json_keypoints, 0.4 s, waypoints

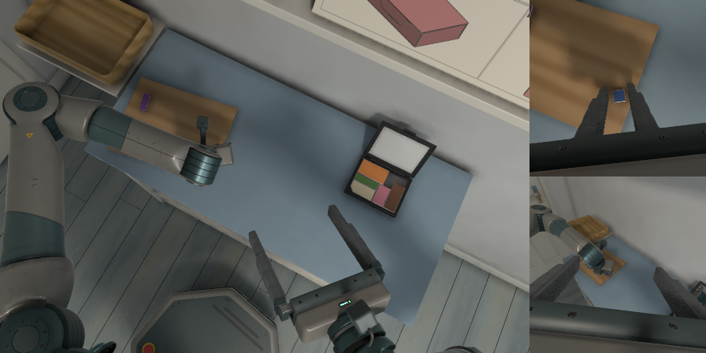R 467 40 411, 39 81 -45, 85 -50 -17, 128. L 542 360 30, 29 33 -90, 75 -66 0, 33. Base. Camera 368 23 1045, 20 17 -97, 64 -77 0
{"right": {"points": [420.4, -56.2, 464.8, 404.2, 77.7, 423.7, 529.7, 3.3, 398.6]}, "left": {"points": [506.6, 319.6, 137.6, 561.5, 342.1, 30.0, 521.6, 377.2, 30.1]}, "base": [0.0, 0.0, 0.000]}

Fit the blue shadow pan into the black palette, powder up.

{"right": {"points": [420.3, -56.4, 464.7, 404.1, 77.6, 423.8, 529.6, 3.2, 398.5]}, "left": {"points": [507.0, 320.0, 141.2, 553.2, 350.1, 33.6, 530.5, 370.0, 33.6]}}
